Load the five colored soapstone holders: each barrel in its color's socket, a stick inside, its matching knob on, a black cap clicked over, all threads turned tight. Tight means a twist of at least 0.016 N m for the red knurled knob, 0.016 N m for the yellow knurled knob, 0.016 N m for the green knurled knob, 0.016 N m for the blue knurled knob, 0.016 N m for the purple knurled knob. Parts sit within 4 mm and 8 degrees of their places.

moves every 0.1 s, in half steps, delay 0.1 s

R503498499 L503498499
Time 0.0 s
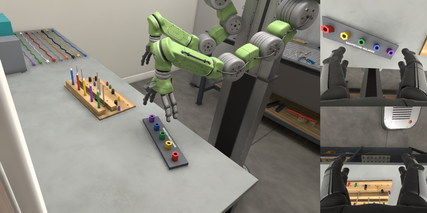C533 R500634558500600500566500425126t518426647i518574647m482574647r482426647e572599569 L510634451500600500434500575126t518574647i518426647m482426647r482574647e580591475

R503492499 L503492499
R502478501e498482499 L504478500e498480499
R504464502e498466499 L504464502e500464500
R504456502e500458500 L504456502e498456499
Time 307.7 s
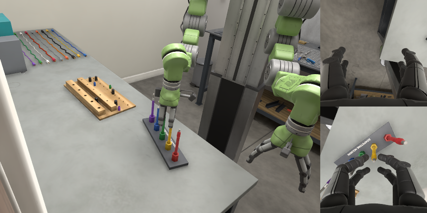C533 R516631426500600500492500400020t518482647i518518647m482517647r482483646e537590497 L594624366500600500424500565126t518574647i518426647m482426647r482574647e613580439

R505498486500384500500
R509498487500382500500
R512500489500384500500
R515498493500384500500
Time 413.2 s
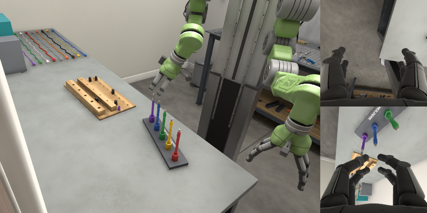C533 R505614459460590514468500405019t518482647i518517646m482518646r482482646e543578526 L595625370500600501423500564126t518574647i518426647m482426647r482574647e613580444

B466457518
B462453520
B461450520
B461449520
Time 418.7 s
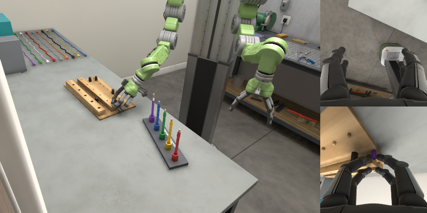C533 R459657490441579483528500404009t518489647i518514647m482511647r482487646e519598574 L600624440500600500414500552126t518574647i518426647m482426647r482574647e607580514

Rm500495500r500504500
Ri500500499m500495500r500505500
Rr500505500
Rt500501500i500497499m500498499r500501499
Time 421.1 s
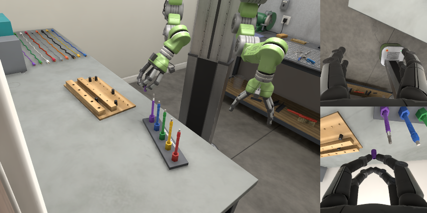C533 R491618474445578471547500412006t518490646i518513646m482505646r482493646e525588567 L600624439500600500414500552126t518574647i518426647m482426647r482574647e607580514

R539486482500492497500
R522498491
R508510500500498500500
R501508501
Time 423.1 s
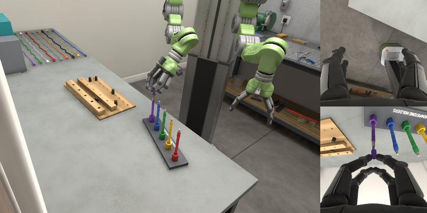C533 R500620468448579468553500415006t518490646i518513647m482505646r482493646e527588564 L600624439500600500414500552126t518574647i518426647m482426647r482574647e607580514

R500508503
R500510503
R500510503i500490496
R500508503
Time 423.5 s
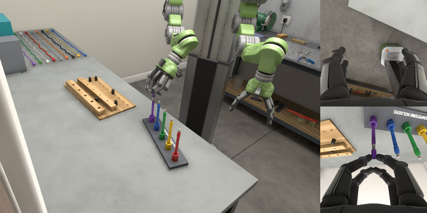C533 R500622469448579468553500415006t518490646i518513647m482505646r482493646e527589564 L600624439500600500414500552126t518574647i518426647m482426647r482574647e607580514

R499508504
R499510504
R500510503
R499508501
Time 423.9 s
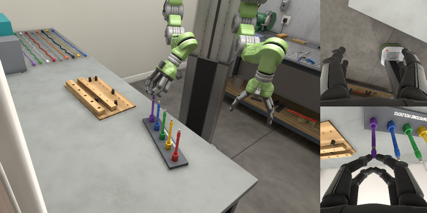C533 R500624469448579468553500415006t518490646i518513646m482505646r482493646e527589565 L600624439500600500414500552126t518574647i518426647m482426647r482574647e607580514

R499506501
hold
hold
hold
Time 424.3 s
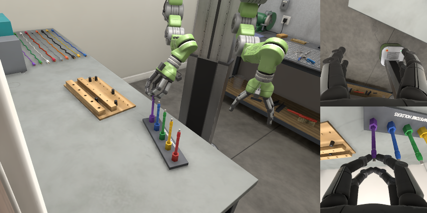C533 R500626468448579468553500415006t518490646i518513646m482505646r482493646e527590565 L600624439500600500414500552126t518574647i518426647m482426647r482574647e607580514

hold
R499500504
hold
R499500504
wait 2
Rt500505498i500492497m500492496r500508497
R500498503t500502499i500497499m500497499r500503499
Rt500499500i500501500m500501500r500499500
Rt500499500r500499500
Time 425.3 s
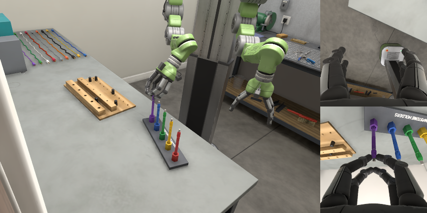C533 R500626469448579468553500415008t518489646i518513647m482505647r482492647e527590565 L600624439500600500414500552126t518574647i518426647m482426647r482574647e607580514

Rt500498500i500502500m500502500r500498500
Rt500498500i500502500m500502500r500498500
Rt500495500i500505500m500506500r500494500
Rt500494500i500506500m500511500r500491500
R499498501i500504500
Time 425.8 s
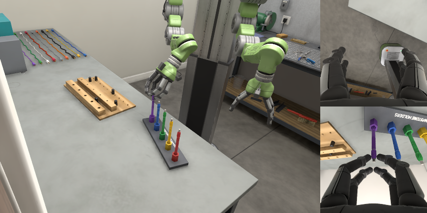C533 R500626469448579468553500415013t518486646i518516647m482508647r482489647e527590565 L600624439500600500414500552126t518574647i518426647m482426647r482574647e607580514

R499496501i500501500
Ri500499500m500504500
hold
Rm500501500
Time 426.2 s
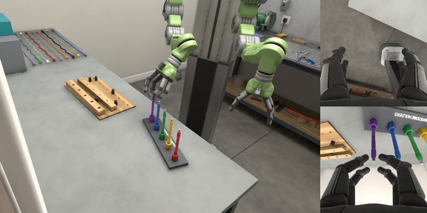C533 R500625469448579468553500415021t518482646i518519647m482518647r482482647e527590565 L600624439500600500414500552126t518574647i518426647m482426647r482574647e607580514

hold
R499500501501490496500
R497502500507476490500
R497504500515454484500
R497504497519430480500
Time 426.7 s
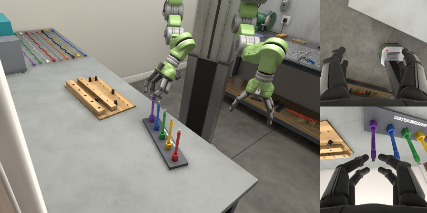C533 R500626468453581466560500420021t518482646i518519647m482518647r482482647e526590566 L600624439500600500414500552126t518574647i518426647m482426647r482574647e607580514

R499506496525414480500
R501504493529406484500
R506504491534404491500
R510506493537402497500
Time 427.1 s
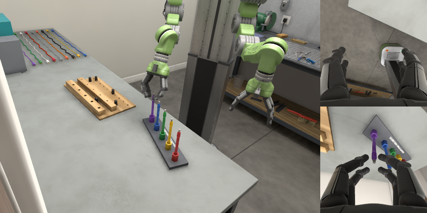C533 R501628467487593464595501468021t518482646i518519647m482518647r482482647e520587564 L600623440500600500414500552126t518574647i518426647m482426647r482574647e607580514

R514506497534402502500
R514506500531402508500
R514504505527402512500
R513504510520402514500
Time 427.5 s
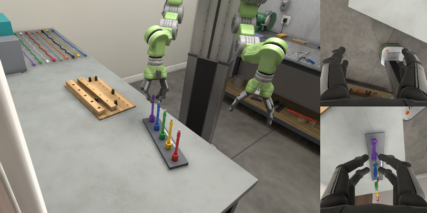C533 R504630466505599488591501541021t518482646i518519647m482518647r482482647e516576549 L600624439500600500414500552126t518574647i518426647m482426647r482574647e607580514

R512504514511402511500
R510500515504402507500
R506498517500402503500
R502500518500402500500
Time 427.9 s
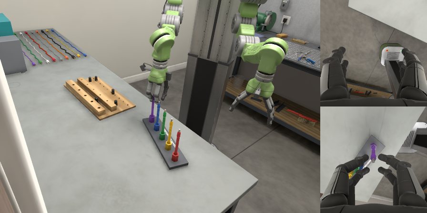C533 R507631468500600500540500592021t518482646i518519647m482518647r482482647e518570545 L600624439500600500414500552126t518574647i518426647m482426647r482574647e607580514

R497500517500402500500
R495498517500402500500
R495498517500402500500
R493498516500402500500
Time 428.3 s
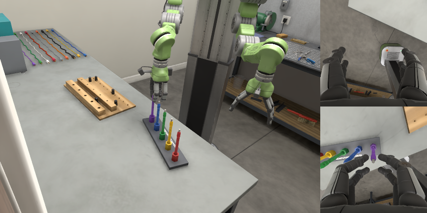C533 R507631471500600500467500594021t518482646i518519647m482518647r482482647e518569548 L600624439500600500414500552126t518574647i518426647m482426647r482574647e607580514

R490500513500406500500
R487498510500412500500
R489498509500426500500t500505500i500495500m500495500r500505500
R492498506500448500500
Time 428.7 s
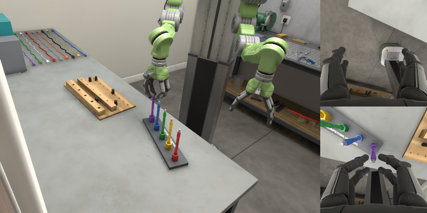C533 R505631474500600500413500550021t518482646i518519647m482518647r482482647e518567550 L600624439500600500414500552126t518574647i518426647m482426647r482574647e607580514

R496500504500468500500i500495500m500495500r500505500
Rt500501500i500499500m500498500r500501500
Rt500504499i500493498m500493498r500506498
R500498503t500510496i500486494m500486494r500514494
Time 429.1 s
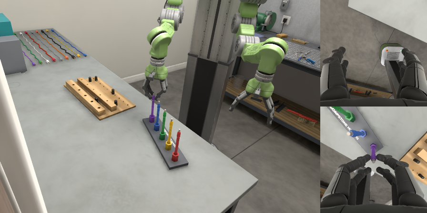C533 R504631474500600500403500525012t518486646i518514647m482514647r482486647e517566551 L600624439500600500414500552126t518574647i518426647m482426647r482574647e607580514

Rt500514494i500480491m500480491r500520491
R500498503500510500500m500485493r500515493
R504498501500530500500
R508498500500556500500i500483493m500489495r500511495
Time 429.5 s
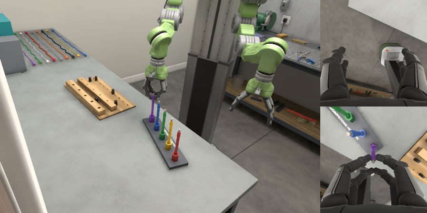C533 R504631474500600500404500528007t518488646i518512646m482505644r482494643e517566551 L600624439500600500414500552126t518574647i518426647m482426647r482574647e607580514

R511498494500584500500
R511498491500602500500
R510498490499612501500t500511495m500490495r500510495
R507498487497616500500i500484493r500510496
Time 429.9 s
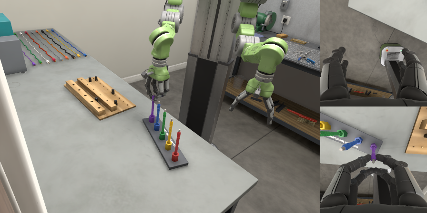C533 R506631473500600500428500569007t518488646i518512646m482505644r482494644e518568549 L600624439500600500414500552126t518574647i518426647m482426647r482574647e607580514

R503498486499616499500
R500498486500616500500i500485493m500491496r500509496
R497498486500616500500
R493498487500618500500t501510496
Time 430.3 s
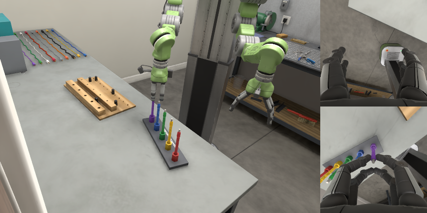C533 R507631470500600500506500600007t518488646i518512646m482506644r482494644e518572545 L600624439500600500414500552126t518574647i518426647m482426647r482574647e607580514

R489498489499618501500i500485494
R486498492499616501500i500486494m500492496r500508496
R483498495500616500500t500510496
R482498499500618500500
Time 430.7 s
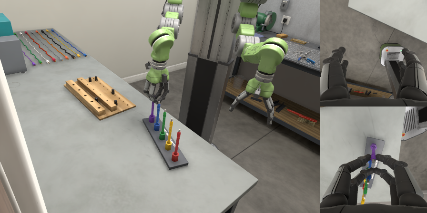C533 R505631466500600500587500549007t519488646i518512646m482506644r482494644e517574542 L600624439500600500414500552126t518574647i518426647m482426647r482574647e607580514

R480498503499618501500
R482498507497616500500t500509496i500487495m500493497r500507497
R485498510499616499500
R485498513500618500500
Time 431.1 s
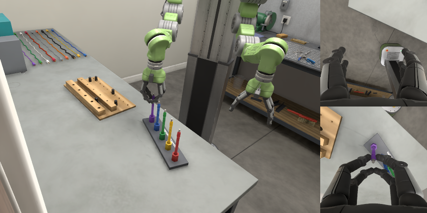C533 R501631465500600500596500474007t519488646i518512646m482506644r482494644e515577541 L600624439500600500414500552126t518574647i518426647m482426647r482574647e607580514

R488498516500618500500
R490498519500616500500
R495500520500616500500
R499500521500612500500
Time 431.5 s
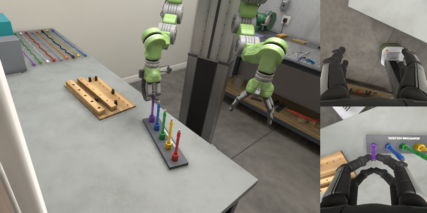C533 R498631468500600500530500405008t519488646i518512646m482506644r482494644e514581543 L600624439500600500414500552126t518574647i518426647m482426647r482574647e607580514

R503498520500606500500i501488495m500494497r500506497
R503498517500588500500t500504499i500494498m500497499r500503499
R503498511500562500500t500499500i500499500m500499500r500501500
R503498506500536500500i500501500m500501500r500499500
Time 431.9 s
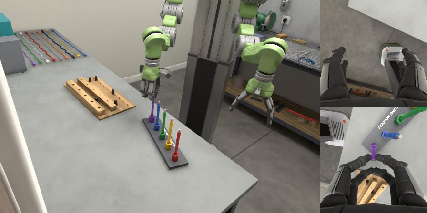C533 R499631472500600500461500408008t519488646i518512646m482506644r482494644e515585546 L600624439500600500414500552126t518574647i518426647m482426647r482574647e607580514

R501500504500516500500t500499500i500502500m500502500r500498500
Rt500498500i500502500m500502500r500498500
Rt500497500i500503500m500503500r500497500
Rt500497500i500503500m500503500r500497500
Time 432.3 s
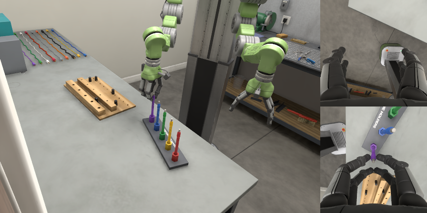C533 R499631472500600500440500420012t519486647i518514647m482508645r482492644e515586546 L600624439500600500414500552126t518574647i518426647m482426647r482574647e607580514

Rm500506501r500494501
Ri500502500m500507502r500494502
R499498501500488500500r500494502
R497498500500470500500t500499500m500504501
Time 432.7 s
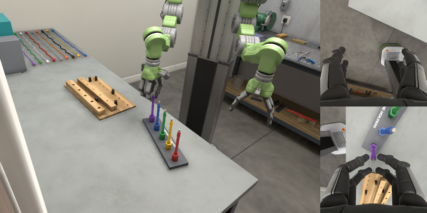C533 R499631473500600500440500420018t519483647i518517647m482512645r482488645e515586546 L600624439500600500414500552126t518574647i518426647m482426647r482574647e607580514

R496498496500444500500
R496500490500418500500r500498500
R497498486500398500500m500501500
R500498486500388500500
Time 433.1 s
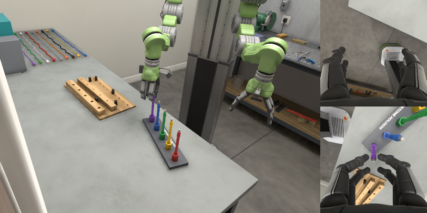C533 R498631471500600500477500403019t519482647i518518647m482517646r482483646e515584545 L600624439500600500414500552126t518574647i518426647m482426647r482574647e607580514

R503498486500384500500
R507498487499382499500
R513498490499382499500
R514498491500384500500
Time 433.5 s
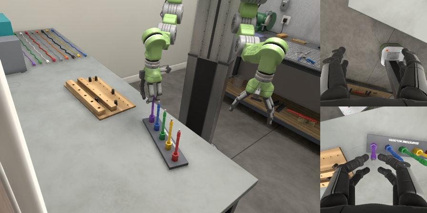C533 R499631467500600500559500419019t519482647i518518647m482518646r482482646e514581542 L600624439500600500414500552126t518574647i518426647m482426647r482574647e607580514

R515498496500384500500
R517498500500384500500
R517500503500384500500
R517498505500384500500
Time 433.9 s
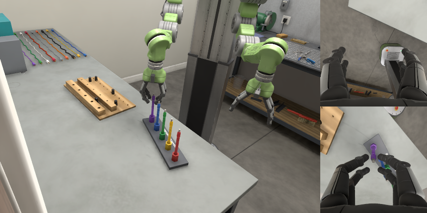C533 R502631465500600500600500495019t519482647i518518647m482518646r482482646e516578541 L600624439500600500414500552126t518574647i518426647m482426647r482574647e607580514

R516498512500382500500
R513498515500382500500
R512498517500384500500
R507498518500384500500
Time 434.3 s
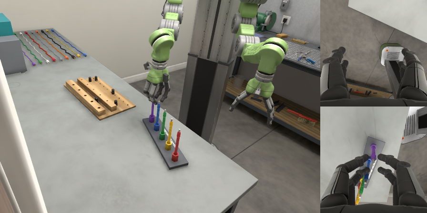C533 R506631467500600500567500574019t519482647i518518647m482518646r482482646e518576543 L600624439500600500414500552126t518574647i518426647m482426647r482574647e607580514

R503500520500384500500
R499500521500382500500
R496498521501382499500
R493498518501384499500
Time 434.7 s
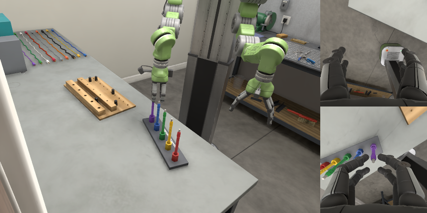C533 R507631470500600500485500599019t519482647i518518647m482518646r482482646e518574547 L600624439500600500414500552126t518574647i518426647m482426647r482574647e607580514

R489500517500388500500
R486498514500394500500
R487498510500412500500t500505500i500495500m500495500r500505500
R492498506500438500500
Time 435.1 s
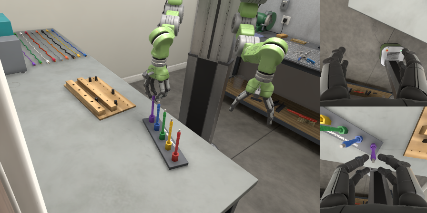C533 R505631473500600500422500562019t519482647i518518647m482518646r482482646e518572550 L600624439500600500414500552126t518574647i518426647m482426647r482574647e607580514

R494500506500462500500t500505500i500495500
Rt500501499i500498499r500501499
Rt500505498i500492497m500493498r500507498
Rt500510495i500485493m500486494r500514494
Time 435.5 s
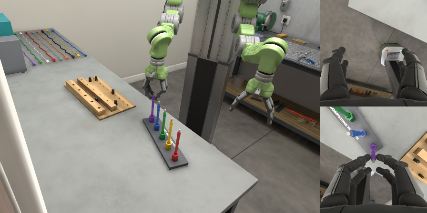C533 R504631474500600500403500525011t519487647i518513647m482513646r482487646e517571550 L600624439500600500414500552126t518574647i518426647m482426647r482574647e607580514

Rt500514494i500480491m500482491r500518492
R501498501500510500500
R504498501500528500500
R508498500499556499500m500489495
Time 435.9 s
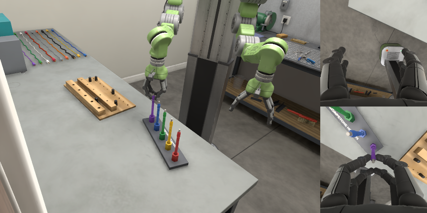C533 R504631474500600500404500528007t519488646i518511646m482505643r482494643e517571550 L600624439500600500414500552126t518574647i518426647m482426647r482574647e607580514

R511498497499584499500
R513498493500602500500
R511498489500612500500
R507498487500616500500
